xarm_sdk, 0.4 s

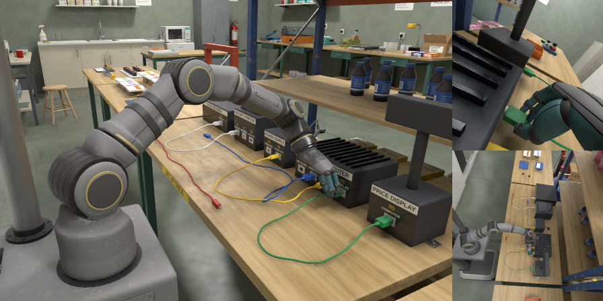R 601 1 43, 28 -10 -95, -17 -98 5, 13, tips 12 27 104, 18 55 105, 3 50 104. Base. Camera 28 -592 444, 41 84 -35, 90 -44 0
arm.set_servo_cartesian([600.7, 1.3, 43.1, 177.0, -17.1, -9.0])
arm.set_gripper_position(138)
arm.move_thumb(12.2, 26.8, 103.9)
arm.move_index(18.5, 55.0, 105.3)
arm.move_middle(3.0, 50.0, 103.6)
base.move(0.0, 0.0, 0.0)

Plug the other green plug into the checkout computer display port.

arm.set_servo_cartesian([609.5, 2.6, 42.3, 177.3, -17.8, -6.6])
arm.set_gripper_position(0)
arm.move_thumb(18.2, 55.8, 89.9)
arm.move_index(16.4, 30.5, 94.3)
arm.move_middle(3.9, 42.0, 100.6)
base.move(0.2, 0.2, 0.0)
